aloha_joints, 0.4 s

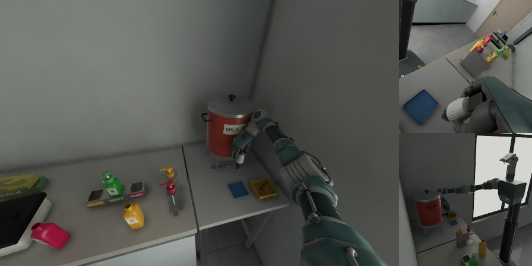R joints 63 44 -41 43 91 -106 -104, 574 -374 201, 0 1 -100, -17 99 1, 42, tips 15 18 124, 24 75 126, 6 75 125, -10 40 66, -21 39 60. Torso joints 845. Base. Camera 140 -29 722, 78 -22 -59, -28 -96 0
[1.099, 0.774, -0.709, 0.750, 1.597, -1.852, -1.823, 0.44, 0.015, 0.018, 0.124, 0.024, 0.075, 0.126, 0.006, 0.075, 0.125, -0.010, 0.040, 0.066, -0.021, 0.039, 0.060, 0.845, 0.000, 0.000, 0.000]

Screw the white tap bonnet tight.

[1.120, 0.757, -0.725, 0.718, 1.578, -1.880, -1.871, 0.38, 0.015, 0.018, 0.124, 0.024, 0.072, 0.126, 0.006, 0.067, 0.125, -0.010, 0.040, 0.066, -0.021, 0.039, 0.060, 0.845, 0.000, 0.000, 0.000]
